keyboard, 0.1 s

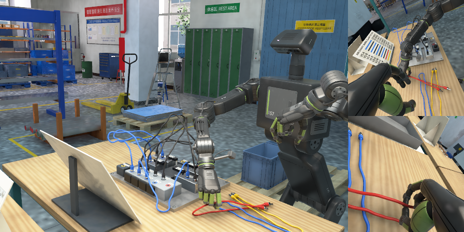R 153 573 1033, 1 100 -4, 10 -4 -99, 0, tips 18 37 106, 23 51 108, 7 45 63, -10 43 56, -22 42 51. L 370 287 962, 9 97 22, 91 1 -42, 35, tips 15 -22 124, 24 -72 126, 6 -72 125, -10 -40 66, -22 -39 59. Base. Camera 612, 1 23 97, 100 -3 0

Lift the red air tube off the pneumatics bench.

R> a8 r5 s2 k1
